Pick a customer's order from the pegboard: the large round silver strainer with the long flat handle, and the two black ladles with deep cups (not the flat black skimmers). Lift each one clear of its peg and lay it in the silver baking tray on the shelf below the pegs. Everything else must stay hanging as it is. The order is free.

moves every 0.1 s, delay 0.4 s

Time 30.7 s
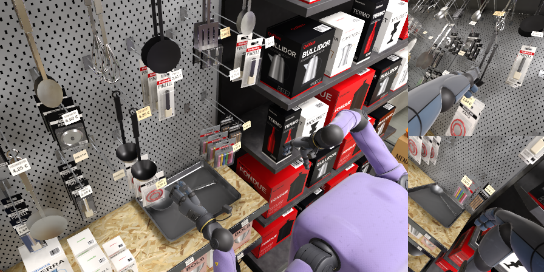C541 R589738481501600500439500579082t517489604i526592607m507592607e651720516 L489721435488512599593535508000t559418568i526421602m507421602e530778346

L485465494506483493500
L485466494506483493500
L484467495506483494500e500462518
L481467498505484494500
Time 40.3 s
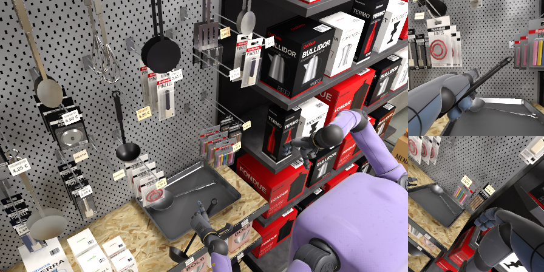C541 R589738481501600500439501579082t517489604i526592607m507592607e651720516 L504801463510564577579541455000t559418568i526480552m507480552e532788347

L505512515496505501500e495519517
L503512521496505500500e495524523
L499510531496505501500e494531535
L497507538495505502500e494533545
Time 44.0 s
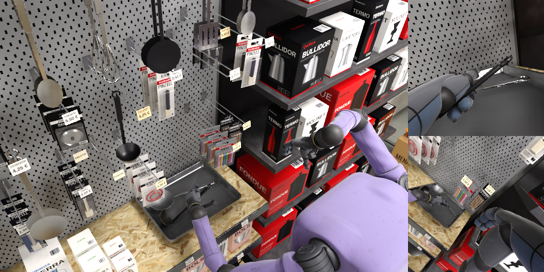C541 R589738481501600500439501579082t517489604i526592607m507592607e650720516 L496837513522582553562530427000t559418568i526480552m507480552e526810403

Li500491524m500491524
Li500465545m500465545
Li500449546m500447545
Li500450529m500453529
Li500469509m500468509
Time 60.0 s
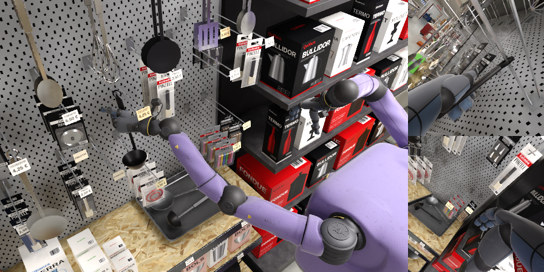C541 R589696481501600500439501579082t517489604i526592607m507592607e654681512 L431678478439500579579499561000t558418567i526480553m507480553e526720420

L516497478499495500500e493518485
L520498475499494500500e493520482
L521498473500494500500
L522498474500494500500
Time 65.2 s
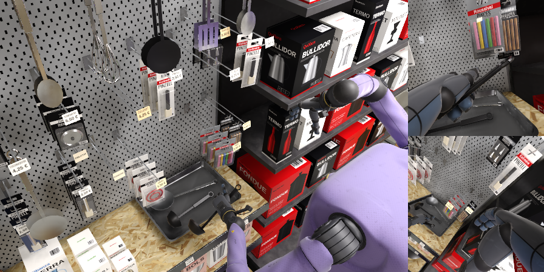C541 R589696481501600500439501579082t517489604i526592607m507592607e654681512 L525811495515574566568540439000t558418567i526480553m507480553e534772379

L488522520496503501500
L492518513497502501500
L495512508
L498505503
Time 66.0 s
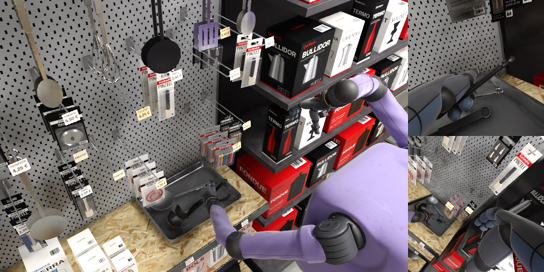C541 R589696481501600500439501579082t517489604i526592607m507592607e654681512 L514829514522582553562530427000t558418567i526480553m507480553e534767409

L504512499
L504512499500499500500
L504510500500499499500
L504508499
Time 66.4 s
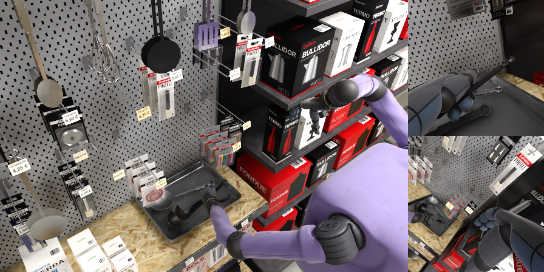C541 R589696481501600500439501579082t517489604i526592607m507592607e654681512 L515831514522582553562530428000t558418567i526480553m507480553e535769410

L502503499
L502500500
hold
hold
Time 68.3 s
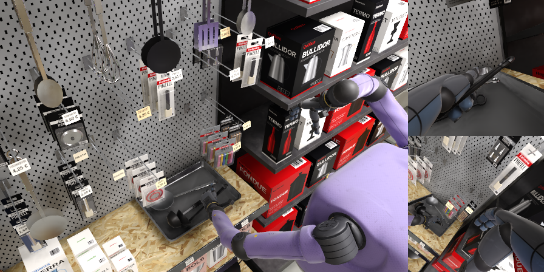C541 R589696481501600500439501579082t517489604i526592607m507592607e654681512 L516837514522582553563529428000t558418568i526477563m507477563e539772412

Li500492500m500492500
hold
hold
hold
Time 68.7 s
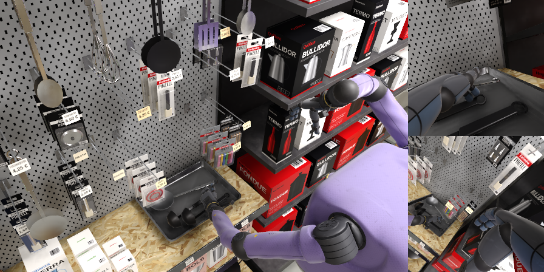C541 R589696481501600500439501579082t517489604i526592607m507592607e654681512 L516837514522582553563529428000t558418568i526430602m507430602e539772412

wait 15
L502495499
L502489499
L502480498
L504470496
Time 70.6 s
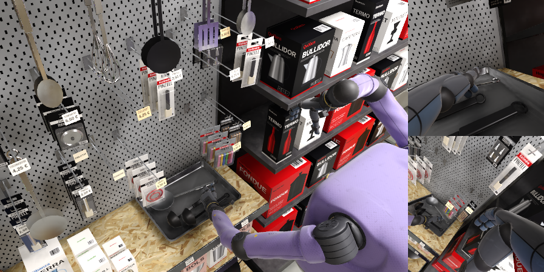C541 R589696481501600500439501579082t517489604i526592607m507592607e654681512 L516837514522582553563529428000t558418568i526422602m507422602e539772412

L509465490
L516463482e481481471
L522464474500500499500
L527468469
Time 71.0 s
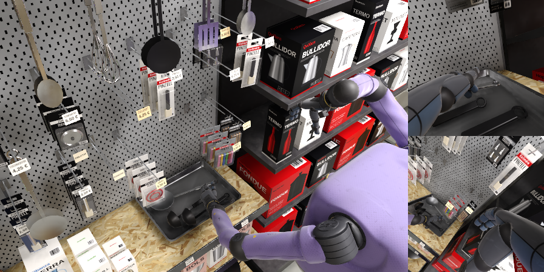C541 R589696481501600500439501579082t517489604i526592607m507592607e654681512 L516831514522582553563530428000t558418568i526422602m507422602e534769407

L530472466
L530472466
L528474468
L524477473
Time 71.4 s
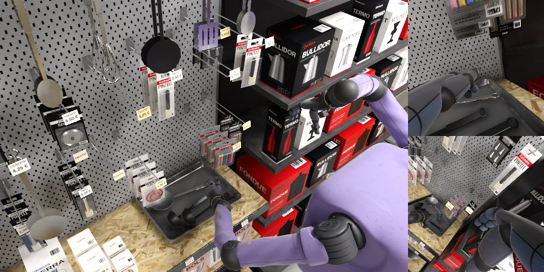C541 R589696481501600500439501579082t517489604i526592607m507592607e654681512 L523816505522582553563529429000t558418568i526422602m507422602e527762391

L519482479e497487482
L513487485
L508492492
hold
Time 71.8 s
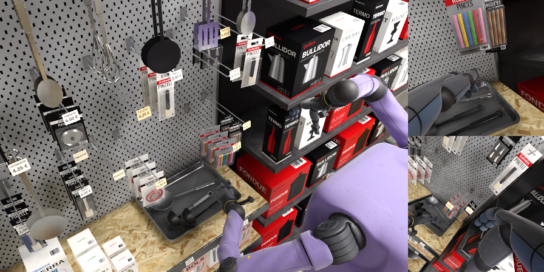C541 R589696481501600500439501579082t517489604i526592607m507592607e654681512 L534804490522582553564530429000t558418568i526422602m507422602e526758376

hold
L502499500
hold
hold
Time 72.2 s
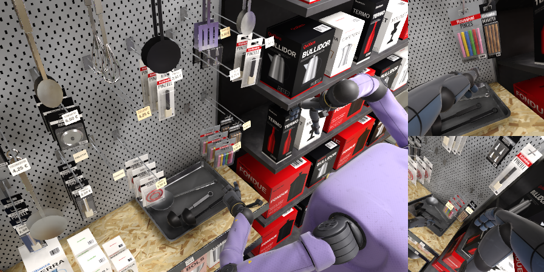C541 R589696481501600500439501579082t517489604i526592607m507592607e654681512 L538800485522582553563530429000t558418568i526422602m507422602e525755373

hold
hold
hold
hold
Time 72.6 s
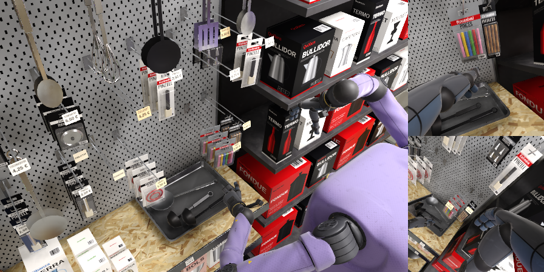C541 R589696481501600500439501579082t517489604i526592607m507592607e654681512 L539800485522582553563529428000t558418568i526422602m507422602e525755373

hold
hold
hold
hold
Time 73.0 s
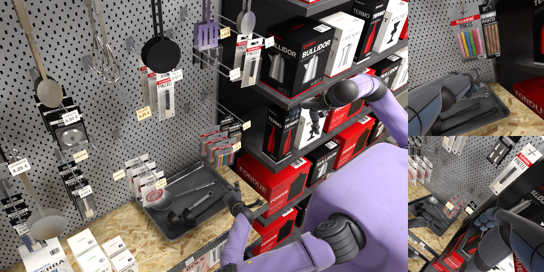C541 R589696481501600500439501579082t517489604i526592607m507592607e654681512 L539800485522582553563529428000t558418568i526422602m507422602e525755373

done
